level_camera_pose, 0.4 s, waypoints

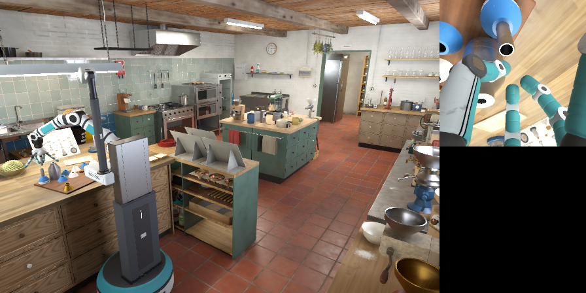R -1446 794 2142, -14 97 18, -60 -23 77, 19, tips 0 -18 146, 110 -35 132, 11 14 147, -11 14 146, -112 -36 130. Base. Camera 975, 0 30 96, 100 0 0
R139699785486597518440477577019t500500500i500500500m500500500r500500500l500500500 B500500500

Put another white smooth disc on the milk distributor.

R170700806493599511443487581019i503499497m499499500r501500500l498499498
